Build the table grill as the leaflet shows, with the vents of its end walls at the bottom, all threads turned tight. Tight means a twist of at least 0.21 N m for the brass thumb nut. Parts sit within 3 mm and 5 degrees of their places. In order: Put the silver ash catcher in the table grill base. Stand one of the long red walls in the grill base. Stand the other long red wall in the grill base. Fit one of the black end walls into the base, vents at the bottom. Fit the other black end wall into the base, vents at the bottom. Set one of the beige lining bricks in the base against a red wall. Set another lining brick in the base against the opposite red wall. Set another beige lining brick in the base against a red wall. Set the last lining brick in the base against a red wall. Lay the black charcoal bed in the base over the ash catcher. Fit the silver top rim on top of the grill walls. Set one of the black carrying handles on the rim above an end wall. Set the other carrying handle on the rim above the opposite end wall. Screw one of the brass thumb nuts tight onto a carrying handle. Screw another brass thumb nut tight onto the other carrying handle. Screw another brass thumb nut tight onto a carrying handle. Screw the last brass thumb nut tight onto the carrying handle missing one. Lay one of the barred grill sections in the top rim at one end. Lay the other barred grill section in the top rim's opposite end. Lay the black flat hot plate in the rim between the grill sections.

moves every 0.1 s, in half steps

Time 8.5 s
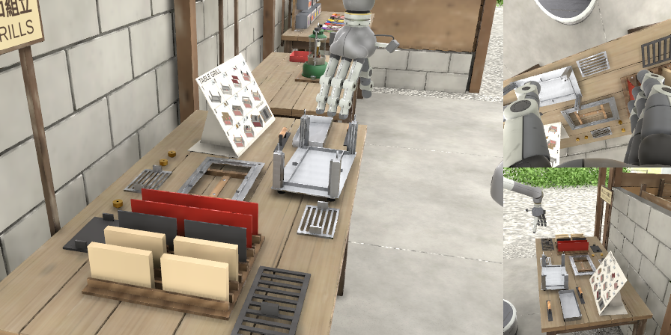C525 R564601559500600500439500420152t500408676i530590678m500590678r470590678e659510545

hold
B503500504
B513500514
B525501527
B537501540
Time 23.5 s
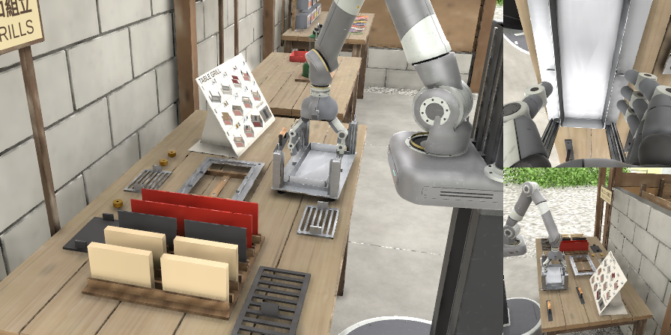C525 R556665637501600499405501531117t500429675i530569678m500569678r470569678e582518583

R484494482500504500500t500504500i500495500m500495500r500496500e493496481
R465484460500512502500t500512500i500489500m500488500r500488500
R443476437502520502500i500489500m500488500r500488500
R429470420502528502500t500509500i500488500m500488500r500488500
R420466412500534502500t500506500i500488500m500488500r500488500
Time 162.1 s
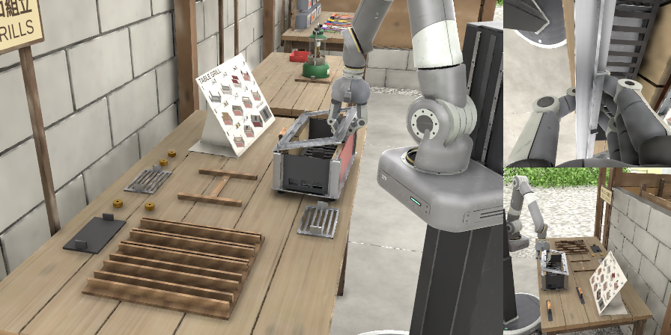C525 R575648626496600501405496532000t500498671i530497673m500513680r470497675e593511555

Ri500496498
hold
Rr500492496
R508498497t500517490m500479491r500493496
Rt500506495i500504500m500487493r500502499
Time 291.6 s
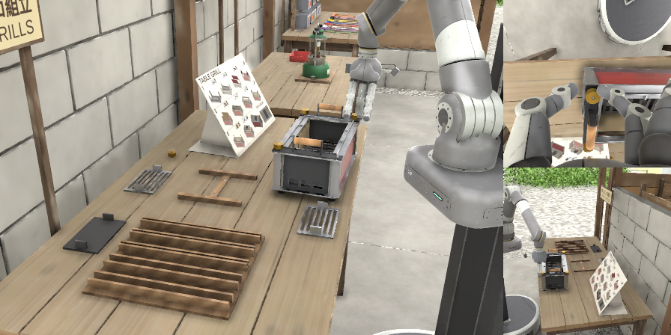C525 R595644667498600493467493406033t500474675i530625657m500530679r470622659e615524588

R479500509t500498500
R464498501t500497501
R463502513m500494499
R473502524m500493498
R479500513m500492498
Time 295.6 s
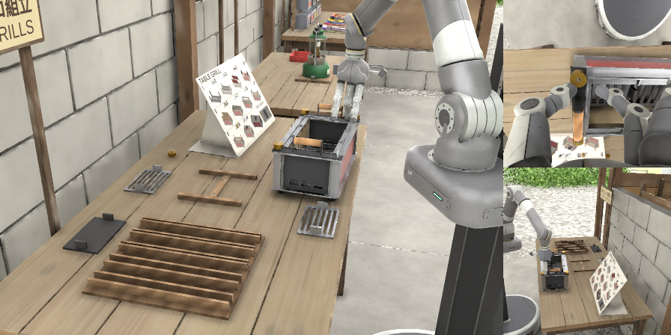C525 R584644662498600495468494406033t500468677i530625657m500524678r470622659e611523587

R521498493m500502500
R536502497m500503500
R538500483t500505498
R531500472t500506498
R522502483t500509498
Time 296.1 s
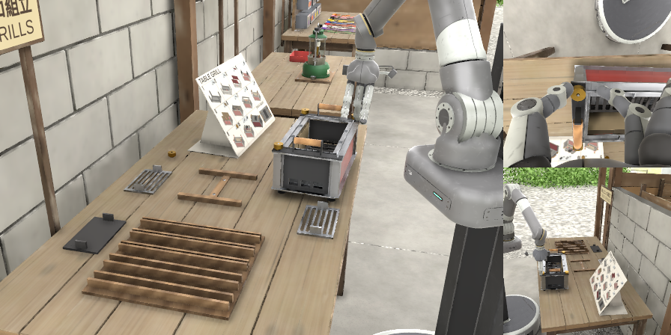C525 R592644660498600494467494406038t500465677i530625657m500527678r470622659e614521584

R524502529t500511498
R522500562t500510498
R503502542t500503499
R479502507t500498500
R464498501t500497501
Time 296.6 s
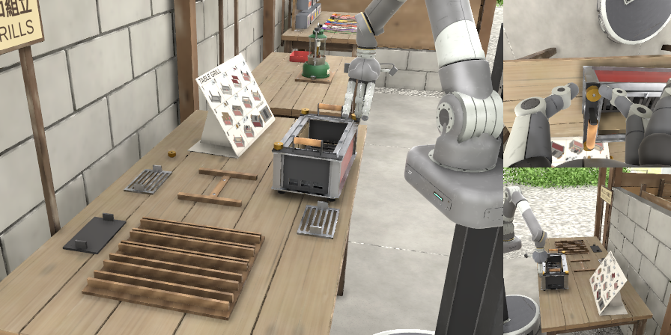C525 R593644667498600493467493406034t500473675i530625657m500531678r470622659e614525589

R461502513m500496500
R471504526m500494500
R483500526m500492499
R494500515t500499500
Rm500492498
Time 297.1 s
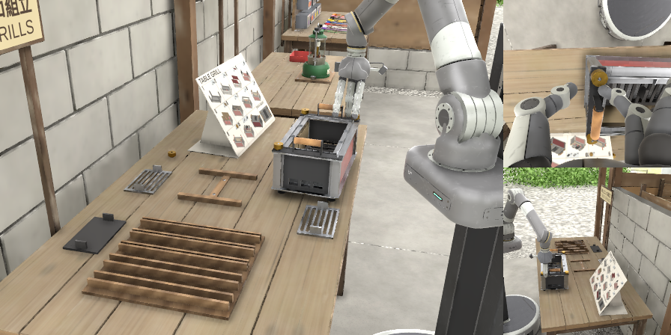C525 R587644671498600493467493406034t500471676i530625657m500529679r470622659e611528592

hold
Rm500493498
R499500490
R486500451
R481498428
R498496456m500501500
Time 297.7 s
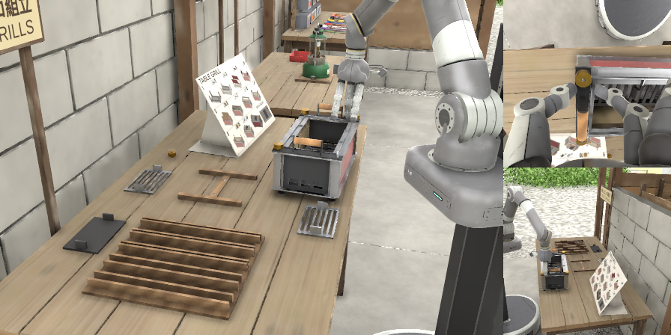C525 R585644663498600494467494406029t500470676i530625657m500522677r470622659e611523586

R521500493m500504501
R536504497t500505499
R540500485t500506499m500503501
R535500471
R530502480t500511498m500501500
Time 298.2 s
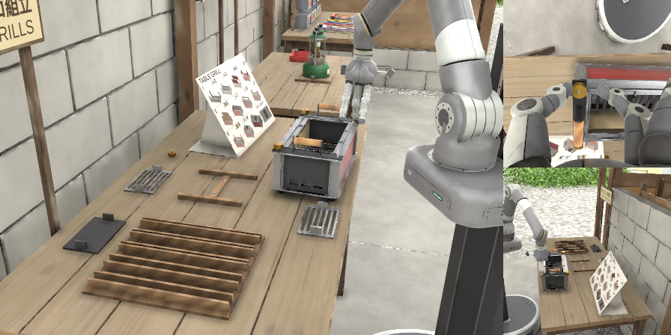C525 R591644660498600495468494406039t500464677i530625657m500526678r470622659e614521584

R526500529t500512497m500501500
R522500562t500511497
R501502542t500503499
R479502507t500498501
R464500503t500496501m500495499
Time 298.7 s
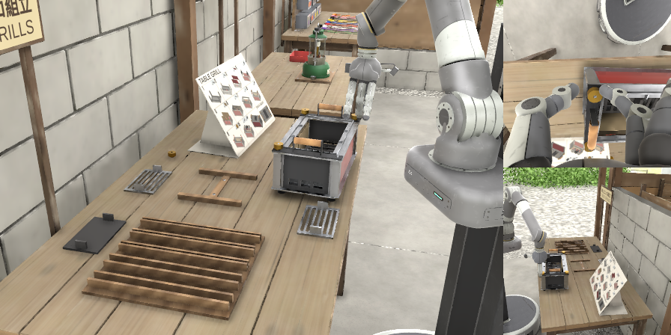C525 R594644667498600493467493406033t500474675i530625657m500531679r470622659e614525589

R461502513m500495499
R471502524m500493499
R482500518m500492499
R489500489m500491498
R498500466500500500500
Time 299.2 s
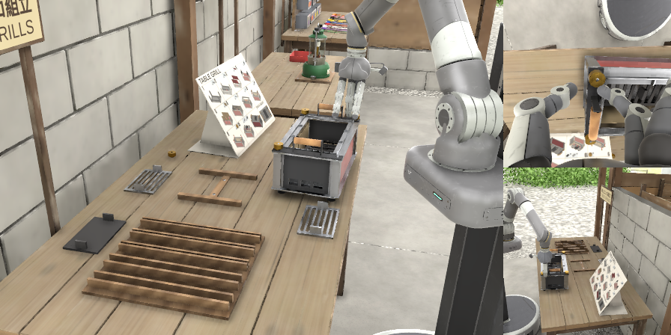C525 R587644669498600493467493406031t500471675i530625657m500526678r470622659e611526591

R512502468494500503500
R522504483491500505500m500502500
R518506496492500503500m500503501
Rm500503501
Rm500502501
